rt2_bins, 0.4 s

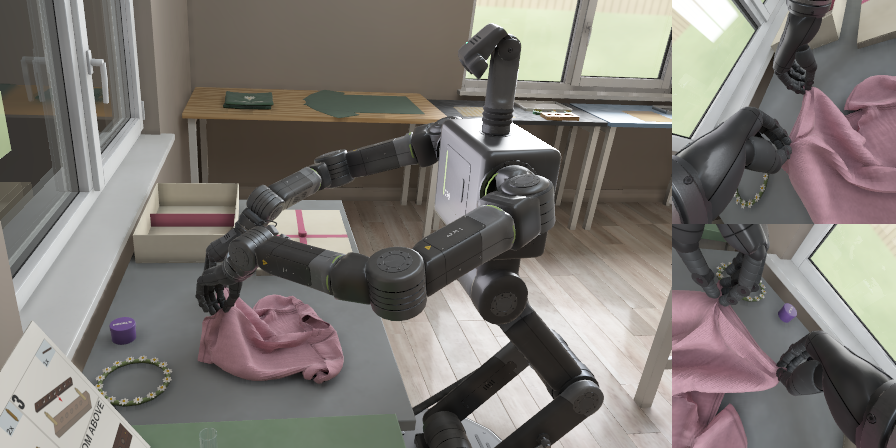R 607 -69 90, 3 1 -100, 96 27 3, 0, tips 17 48 121, 20 60 126, 4 55 124, -12 52 122, -27 54 109. L 599 81 118, 2 -3 -100, -64 77 -4, 0, tips 16 -46 121, 20 -60 125, 4 -59 125, -12 -54 122, -28 -57 110. Base. Camera 555 1173 812, -16 -90 -41, -99 15 5

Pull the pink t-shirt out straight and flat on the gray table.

0 130 102 114 128 128 125 254 128 128 128 128 128 128 128 128 128 128 128 128 128 128 128 130 103 109 128 128 128 255 128 128 128 128 128 128 128 128 128 128 128 128 128 128 128 128 128 128
